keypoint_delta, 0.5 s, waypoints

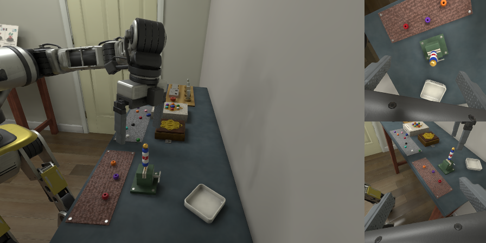R -357 169 214, 48 52 70, 87 -27 -41, 110. L -79 252 397, -7 99 -9, 55 11 83, 110. Camera 442, 4 48 87, 100 -9 0

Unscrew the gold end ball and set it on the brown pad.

R500500500 L503496497524488514508514524
